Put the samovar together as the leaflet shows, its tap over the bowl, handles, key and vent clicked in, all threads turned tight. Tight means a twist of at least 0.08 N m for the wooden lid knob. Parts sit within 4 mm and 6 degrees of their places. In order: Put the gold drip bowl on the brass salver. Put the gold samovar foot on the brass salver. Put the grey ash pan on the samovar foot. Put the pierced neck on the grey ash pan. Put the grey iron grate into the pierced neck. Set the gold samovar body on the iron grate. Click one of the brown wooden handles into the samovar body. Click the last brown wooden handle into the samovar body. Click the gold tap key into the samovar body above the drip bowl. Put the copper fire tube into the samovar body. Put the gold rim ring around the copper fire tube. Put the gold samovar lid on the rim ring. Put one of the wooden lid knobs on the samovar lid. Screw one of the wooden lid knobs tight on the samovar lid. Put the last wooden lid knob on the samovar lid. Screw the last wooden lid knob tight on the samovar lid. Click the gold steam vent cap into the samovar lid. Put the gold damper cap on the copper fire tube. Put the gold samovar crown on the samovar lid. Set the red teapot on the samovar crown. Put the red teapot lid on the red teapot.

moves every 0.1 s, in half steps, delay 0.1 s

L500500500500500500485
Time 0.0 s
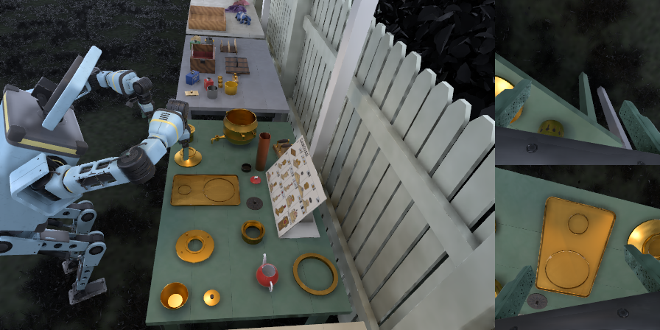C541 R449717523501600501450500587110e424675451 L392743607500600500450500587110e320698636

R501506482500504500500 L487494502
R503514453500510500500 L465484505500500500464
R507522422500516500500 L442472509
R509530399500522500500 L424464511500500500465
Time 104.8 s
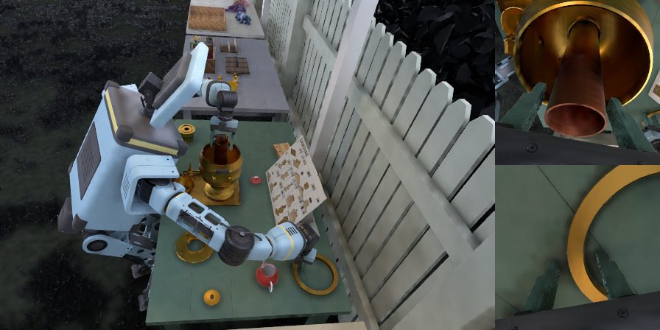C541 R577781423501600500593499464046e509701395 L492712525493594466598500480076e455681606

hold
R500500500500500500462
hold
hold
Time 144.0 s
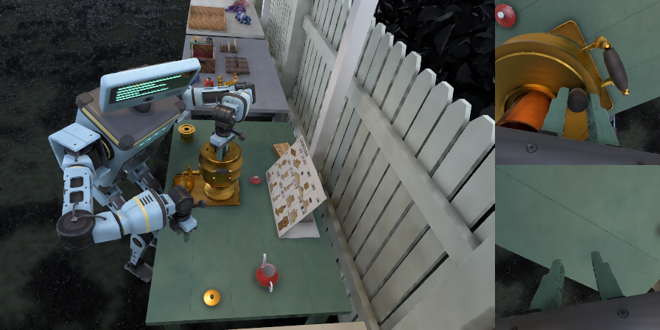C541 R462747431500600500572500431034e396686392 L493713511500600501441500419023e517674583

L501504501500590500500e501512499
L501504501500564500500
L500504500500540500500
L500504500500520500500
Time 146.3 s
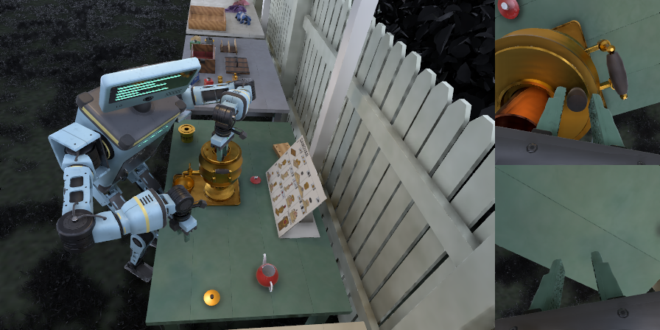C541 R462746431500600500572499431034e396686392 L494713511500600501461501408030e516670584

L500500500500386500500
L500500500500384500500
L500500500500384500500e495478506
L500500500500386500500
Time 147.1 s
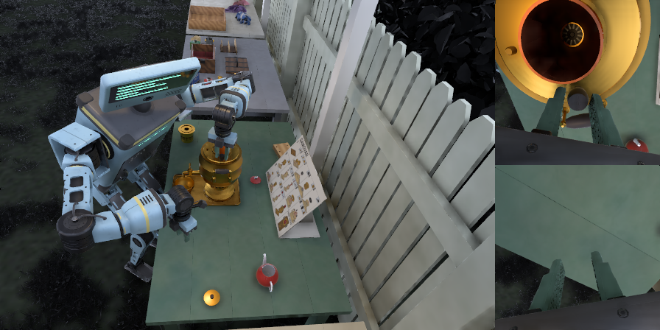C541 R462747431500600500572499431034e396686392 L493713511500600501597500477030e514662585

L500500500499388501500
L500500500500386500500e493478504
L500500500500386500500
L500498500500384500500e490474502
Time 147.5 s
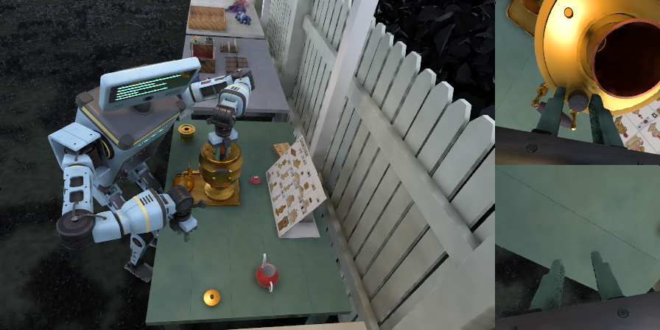C541 R462747431500600500572499431034e396686392 L494713511500600500582500557030e513659586

L500500500500384500500
L500500500500402500500
L500500500499426501500
L500500500499452501500e493484504
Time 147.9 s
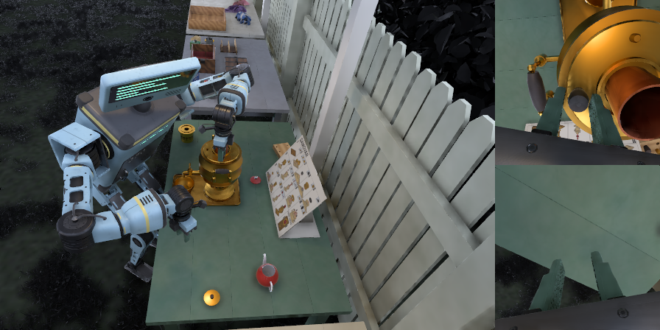C541 R462747431500600500572500431034e396686392 L493713511500600500517500599030e511655586

L500500500500472500470
L500500500500488500500
L500500500
hold
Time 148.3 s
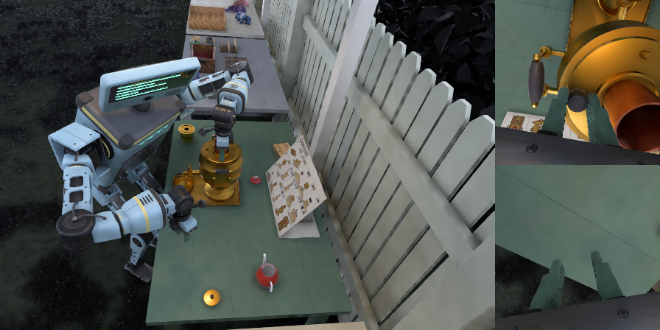C541 R462747431500600500572499431034e396686392 L493713511500600500498500600023e510652586

L500500500500502500500
L500500500500536500500
L500502500500582500500
L500502500500608500500
L500504500500614500500e508522497
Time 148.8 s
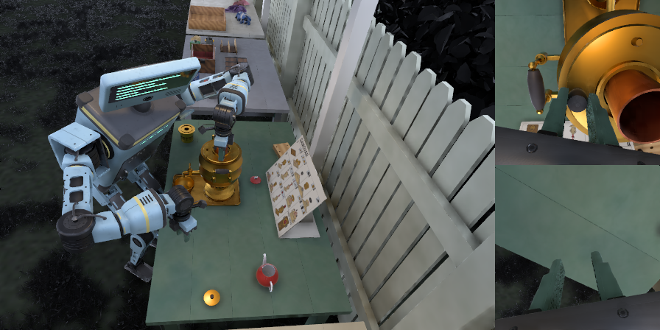C541 R462747431500600500572499431034e396686392 L493713511500600500527500596023e511655586

L500504500500614500500
L500504500500616500500
L500504500500616500500e507520498
L500504500500616500500
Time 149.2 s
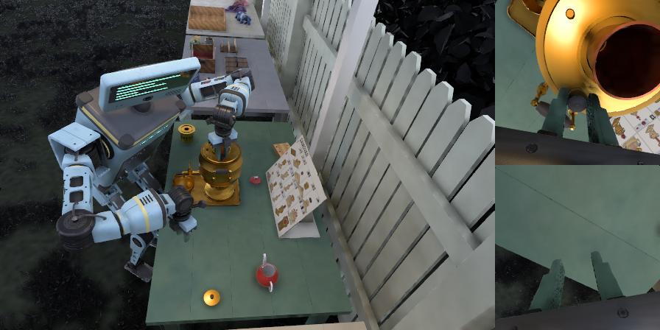C541 R462747431500600500572499431034e396686392 L493713511500600501591500541023e513660586

L500504500500616500500
L500504500500616500500e506518497
L500504500500616500500
L500504500500614500500
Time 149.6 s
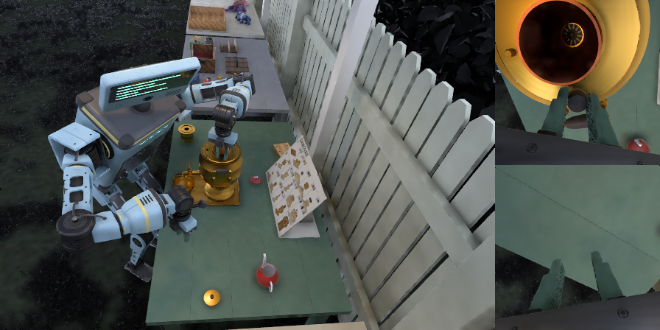C541 R462747431500600500572499431034e396686392 L494713511500600501590500456023e515664585

L500504500500616500500e504516498
L500504500500614500500
L500504500500616500500
L499504501500616500500e504518498
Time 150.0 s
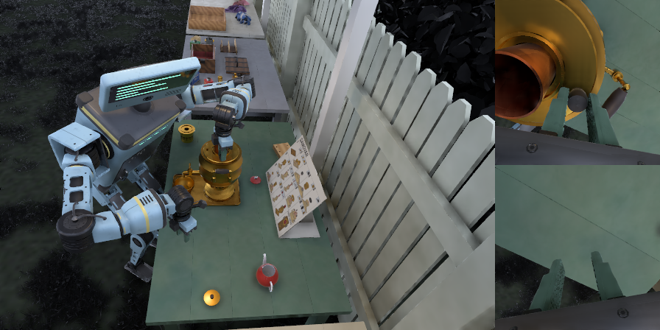C541 R462747431500600500572500431034e396686392 L494713511500600501524501403023e516668584

L499504501500616500500
L499504501500616500500
L500504500500616500500e503514497
L500504500500614500500
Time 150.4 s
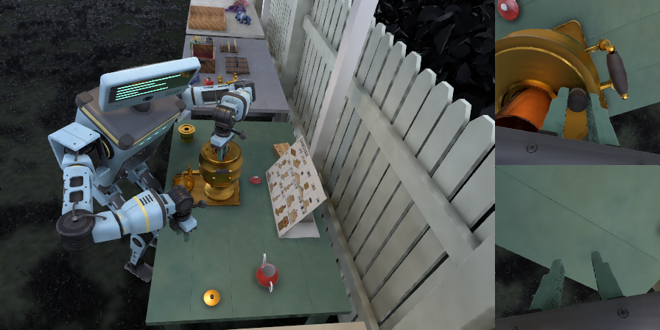C541 R462747431500600500572499431034e396686392 L493713511500600501449501414023e517672583

L500504500500598500500
L501504501500576500500
L501504501500550500500
L501504501500526500500
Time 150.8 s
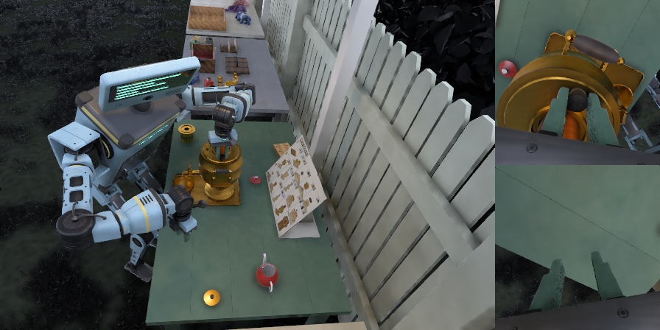C541 R462747431500600500572499431034e396686392 L493713511500600500402500481023e517675583

L500504500500512500500
hold
hold
L500500500500500500500
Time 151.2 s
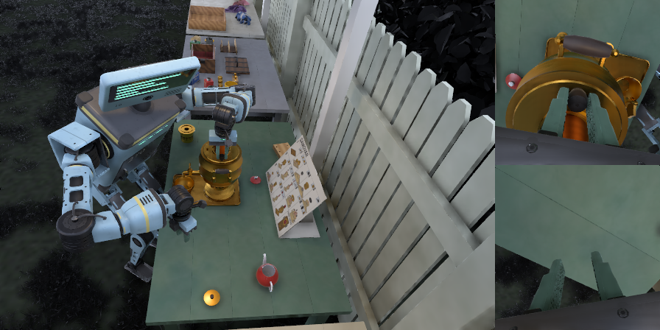C541 R462747431500600500572499431034e396686392 L493713511500600500400500494023e517676582

hold
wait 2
L500500500500500500510
L500500500500500500507
hold
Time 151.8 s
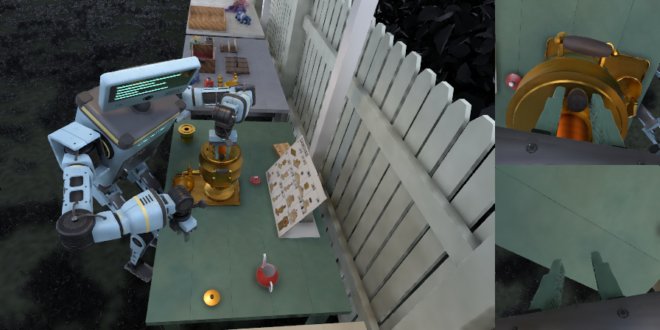C541 R462747431500600500572499431034e396686392 L493713511500600500400500494032e517676582

hold
L500500500500490500500e500490503
L500500500500450500500e495468509
L501498501500408500500
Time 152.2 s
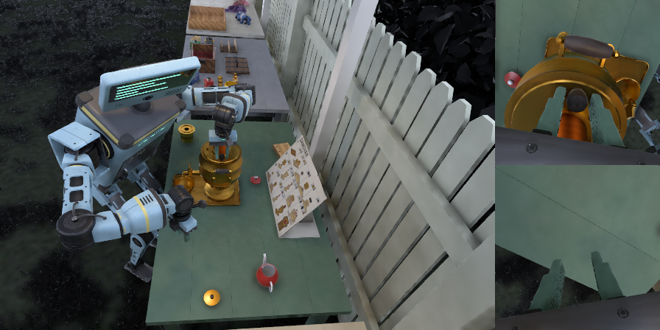C541 R462747431500600500572499431034e396686392 L493713511500600500401500486030e517675582

L501498501500390500500e496478507
L500500500499386501500
L500500500500384500500e496480504
L499500499500384500500
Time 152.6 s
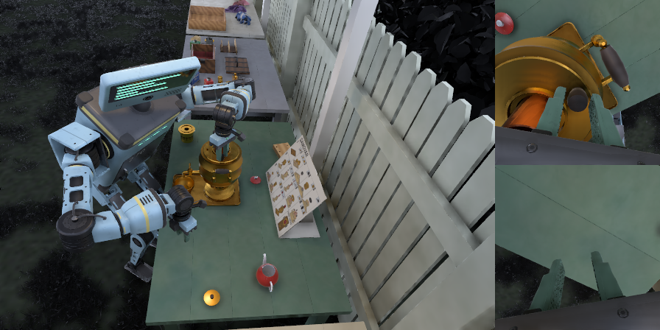C541 R462747431500600500572499431034e396686392 L494713511500600500444500417030e516669584

L499498499500386500500
L500500500500384500500e496482504
L500500500500384500500
L500500500499384501500e493478504
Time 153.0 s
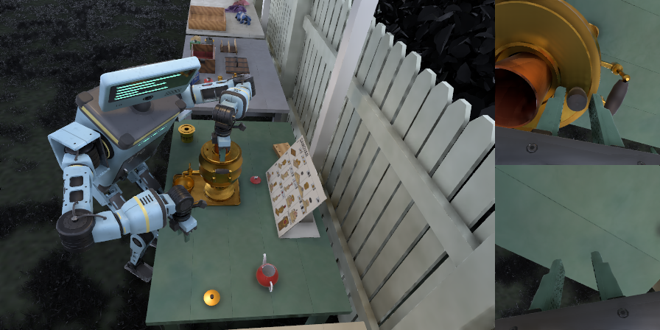C541 R462747431500600500572499431034e396686392 L494713511500600500527500404030e515665585

L500500500499388501500
L500500500501394501500
L500500500501392501500
L500500500500388500500
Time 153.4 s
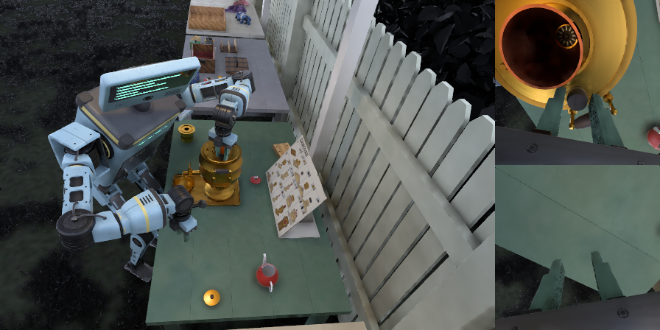C541 R462747431500600500572500431034e396686392 L493713511500600500585500447030e514662585

L500500500500386500500
L500500500500384500500e493480502
L499500499500386500500
L497500500500386500500
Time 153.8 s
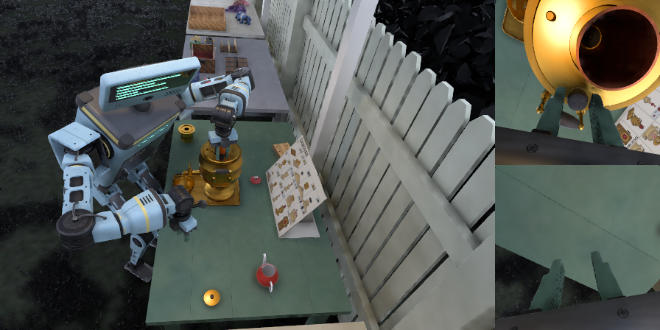C541 R462747431500600500572500431034e396686392 L494713511500600500595500530030e513659586

L500500500500384500500e492476503
L501500501500384500500
L500498500499386501500e489474503
L500500500499386501500
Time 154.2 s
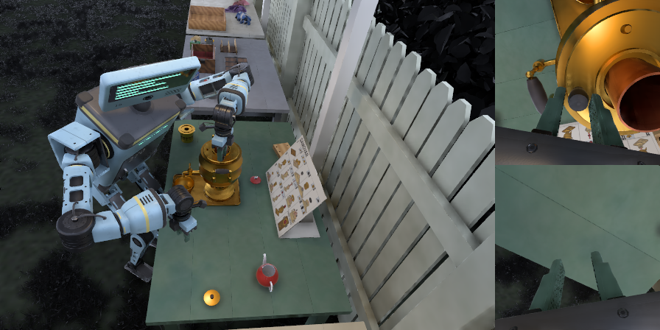C541 R462746431500600500572499431034e396686392 L494713511500600501538499593030e511654586

L500500500500404500500
L500500500500428500500
L500500500500452500500
L500500500500474500470
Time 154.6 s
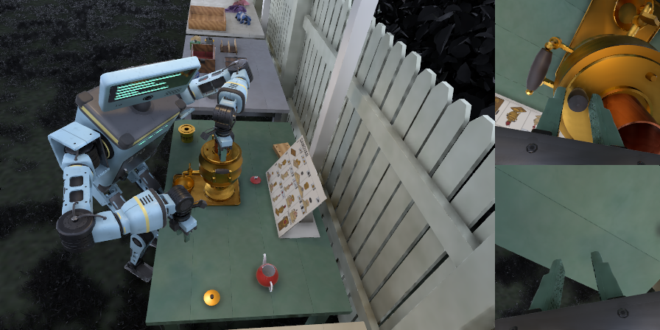C541 R462747431500600500572500431034e396686392 L494713511500600500463500593030e509650586

L500500500500490500500
hold
hold
L500500500500504500500
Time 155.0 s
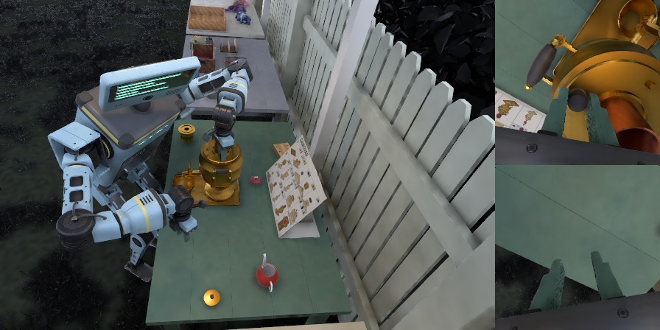C541 R462747431500600500572499431034e396686392 L494713511500600500456500590023e509649586

L500502500500540500500
L500506500500584500500
L500508500500608500500
L500510500500616500500e511528500
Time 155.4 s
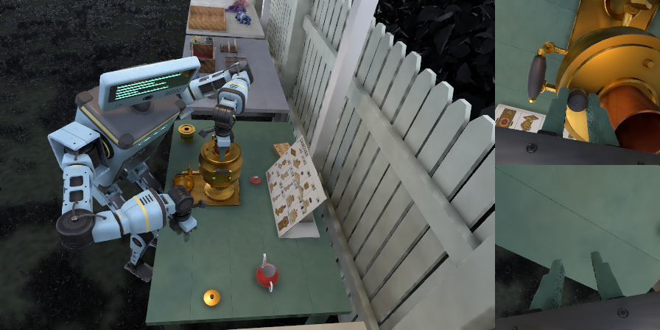C541 R462747431500600500572499431034e396686392 L493713511500600500497500600023e510652586

L500512500500616500500e510526498
L500512500500618500500e510526498
L500512500501616501500e508522497
L500512500501616501500e508524494
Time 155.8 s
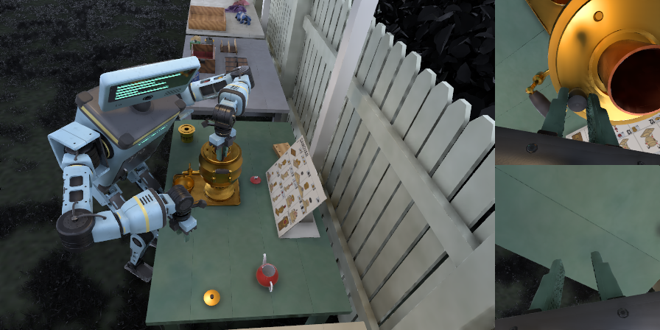C541 R462746431500600500572499431034e396686392 L493713511500600500575500567023e512657586

L500512500500618500500e508526497
L500512500500616500500e508528494
L500512500501616499500e507522496
L500512500501618499500e507522496
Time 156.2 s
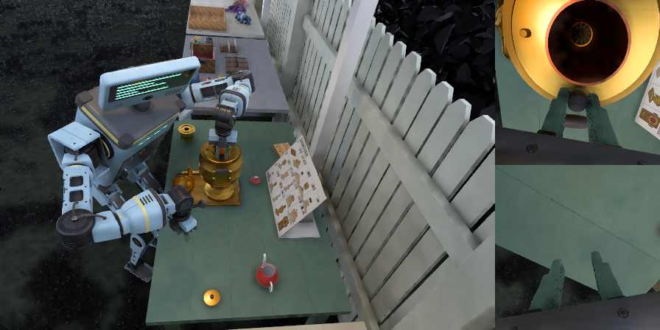C541 R462747431500600500572499431034e396686392 L494713511500600500599500486023e514662586

L499512499500618500500e507524498
L500510500501616501500e507526496
L500510500501616501500e505524491
L499510499500616500500e506522497
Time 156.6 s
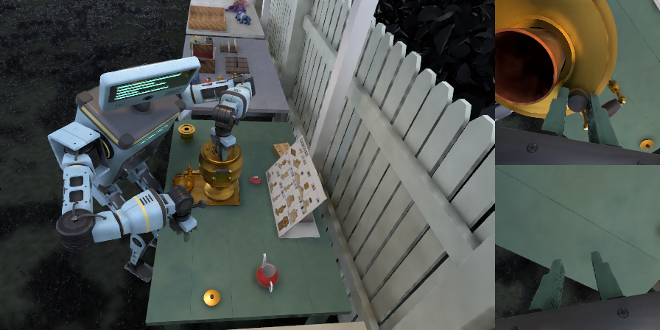C541 R462747431500600500572499431034e396686392 L494713511500600500552500415023e515666585

L500510500500616500500e504520496
L499510501500618500500e504522496
L499510501501618499500e504520496
L499510501501614499500e504520496
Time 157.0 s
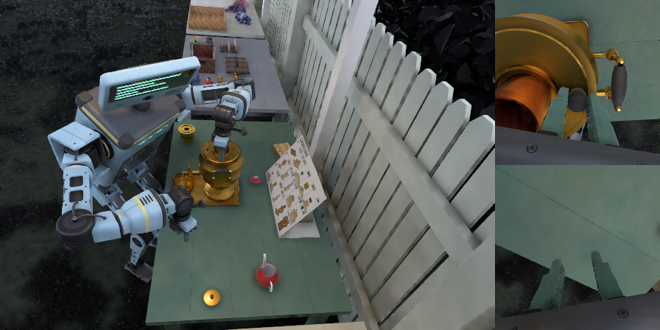C541 R462746431500600500572499431034e396686392 L494713511500600500468500405023e516669584

L499510501501598501500e503516497
L499510501501574501500
L499510501501548501500
L499510501501526501500
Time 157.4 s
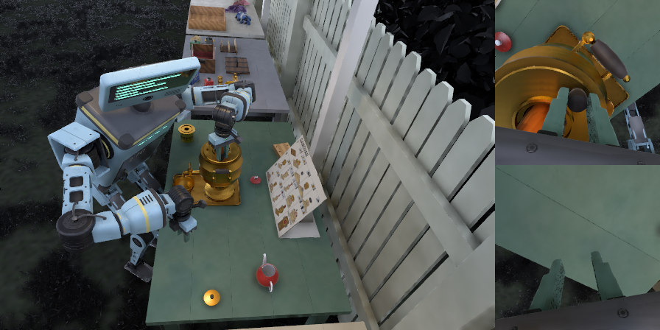C541 R462747431500600500572499431034e396686392 L494713510500600500417500444023e517672583

L500510503501512501500
hold
hold
L500510503500528500500
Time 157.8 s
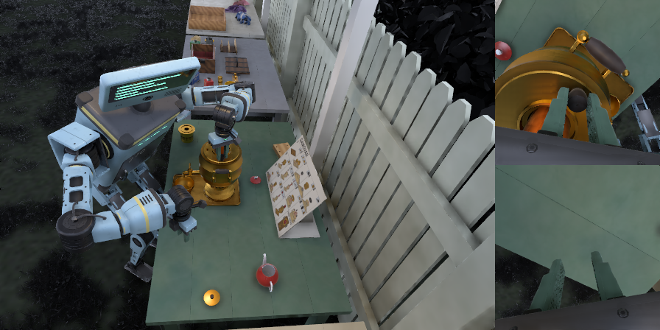C541 R462747431500600500572499431034e396686392 L494713510500600500413500451023e517673583

L500510503500550500500
L500510503503538500500
hold
hold
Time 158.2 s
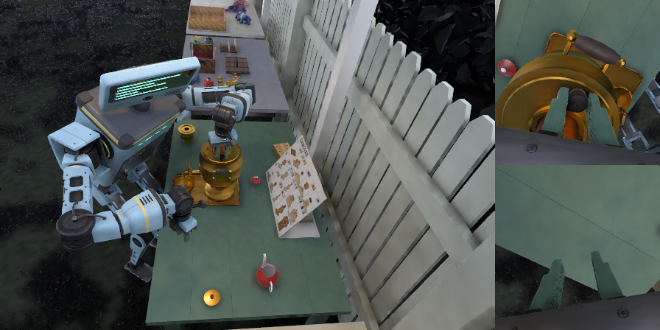C541 R462747431500600500572499431034e396686392 L493713511500600500404500473023e517674583

L500500500500500500500
hold
hold
hold
L500500500500500500510
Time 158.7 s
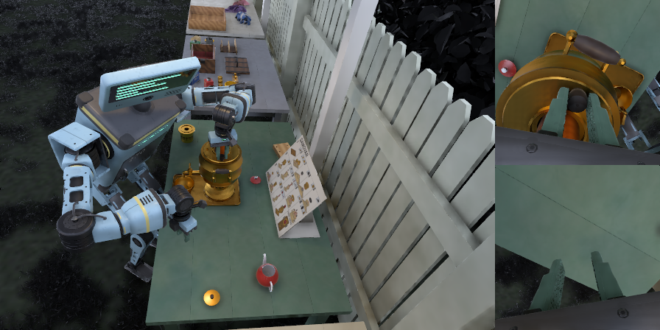C541 R462747431500600500572499431034e396686392 L493713511500600500404500473023e517674583

L500500500500500500507
L500498500
L500474500
L501444501
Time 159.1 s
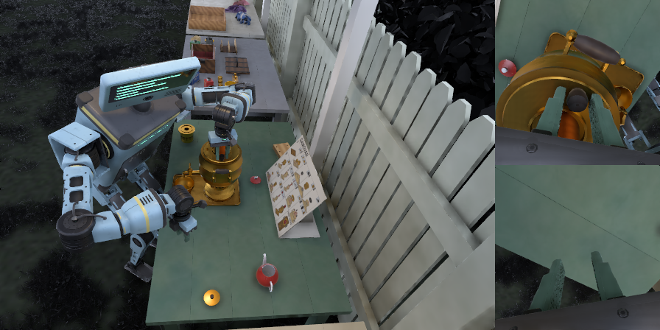C541 R462747431500600500572499431034e396686392 L493713511500600500404500473030e517674583

L509416514e488442513
L519400532500498500500e481428535
L532410557500486500500e477436560
L542434575500470500500e477462577
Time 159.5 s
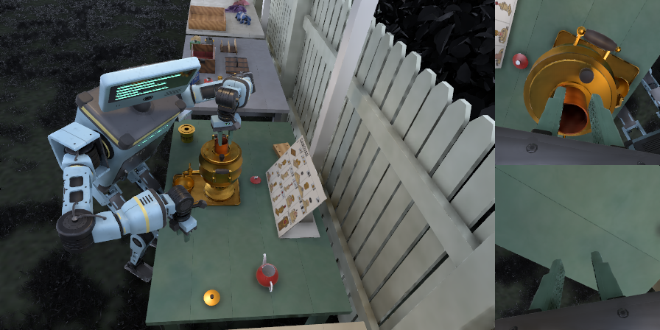C541 R462746431500600500572499431034e396686392 L497694515501600500404501471030e514663586

L553458590500448500500e478488591
L557480600500428500503e475504597
L560492603501426501500e473514593
L564496604501434501500e473524584
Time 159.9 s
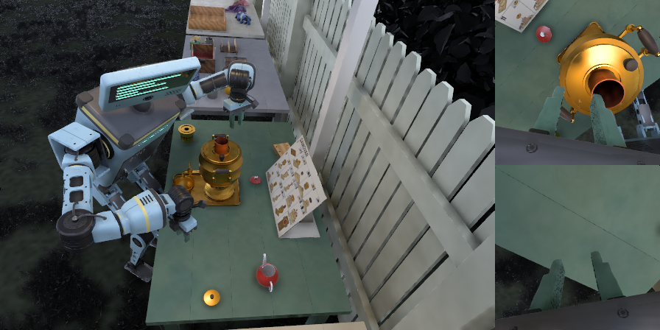C541 R462747431500600500572500431034e396686392 L507686533501600500421500439033e509659605

L571500600500440500500e473526573
L580500594501440499500e475524559
L588498585501438499500e480512539
L597498575501438499503e485504525
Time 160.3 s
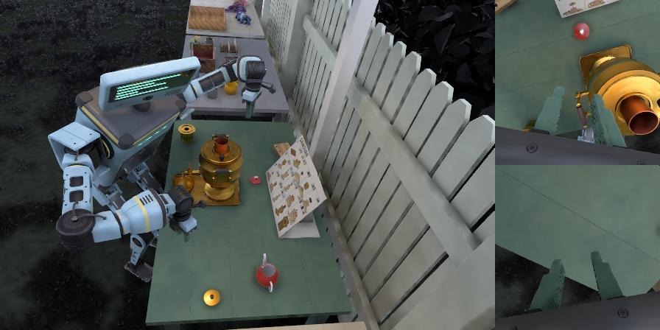C541 R462747431500600500572499431034e396686392 L522685555500600500459500409033e503664622

L605500566501438499500e496494504
L611500554501440499500
L617498544501440499500
L621502534501440499500
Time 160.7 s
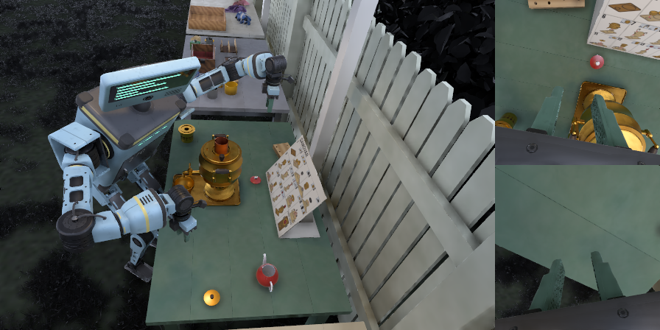C541 R462746431500600500572499431034e396686392 L545685570500600500505500400036e502664624

L617516527501430499500
L607534523501420499500e526488440
L591560520501436499500e524506448
L578584516501462496500e523524461
